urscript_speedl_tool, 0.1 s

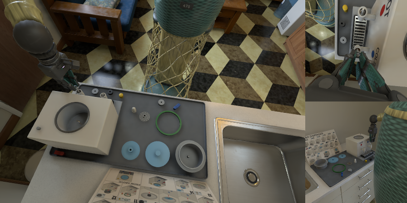R -313 527 348, 0 100 0, -31 0 -95, 12. Base. Camera 708, 5 88 46, 100 -6 0

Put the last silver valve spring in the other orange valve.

speedl(in_tool([0.001, 0.000, 0.023, 0.00, 0.00, 0.00]), a=5)
rq_move(255)
set_base([0.000, 0.000, 0.00])
